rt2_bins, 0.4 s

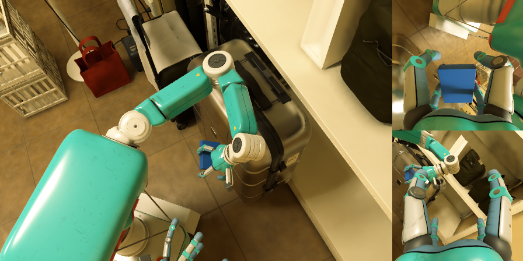R 403 20 941, 32 95 -7, 95 -32 -5, 126, tips 0 -73 123, 72 0 123, 0 72 123, -72 0 123. L 332 267 753, -52 -10 -85, -32 -90 30, 85, tips 0 47 123, 47 0 123, 0 -51 123, -51 0 123. Camera 512 -45 1724, -24 38 -89, 93 34 -11

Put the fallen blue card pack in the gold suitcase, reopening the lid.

0 128 128 128 128 128 128 0 128 128 128 128 128 128 128 128 128 128 128 128 146 157 143 178 147 213 113 128 128 128 128 128 128 128 130 127 130 128 127
